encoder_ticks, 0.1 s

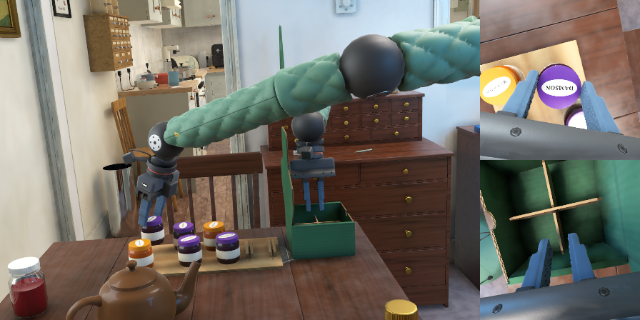R joints 74 27 -92 105 77 -68 -15, 691 91 87, -1 30 -95, 100 5 1, 21. L joints 88 20 -110 52 99 -51 7, 1099 157 105, 32 -15 -94, -42 -91 0, 52. Torso joints 701. Base. Camera 803 1382 519, 5 -97 -23, -100 -4 -7
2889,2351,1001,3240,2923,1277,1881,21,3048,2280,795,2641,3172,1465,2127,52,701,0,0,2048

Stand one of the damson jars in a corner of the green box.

2908,2385,1016,3275,2940,1259,1906,53,3094,2316,774,2709,3182,1456,2144,43,699,0,0,2048
